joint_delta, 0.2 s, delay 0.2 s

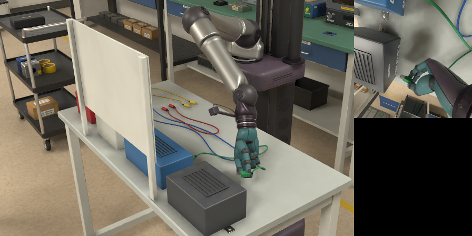R joints -17 69 54 82 87 -31 41, 514 534 74, 45 85 -27, -2 -30 -95, 6, tips 15 36 124, 23 59 125, 5 55 124, -10 42 56, -22 41 51. Torso joints 728. Base. Camera 1285 1390 825, -48 -76 -45, -83 55 -5

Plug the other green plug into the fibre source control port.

R620652640425694514024494t503525490i499487495m500488494r500499501l500500500 B500500500
